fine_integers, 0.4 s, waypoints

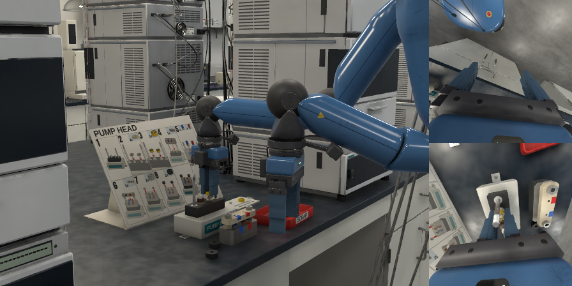R 577 -113 107, 0 0 -100, -95 30 0, 19. L 264 287 182, 0 0 -100, 0 100 0, 94. Base. Camera 17 1274 506, 36 -92 -18, -93 -37 0
57734,-11288,10728,-18561,25276,13,1875,26386,28723,18198,-11,31380,-3,9400,0,0,0

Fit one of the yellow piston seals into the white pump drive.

57789,-11262,10062,-18518,25398,-39,0,26409,28729,18211,-10,31383,-4,9400,-6,45,-5
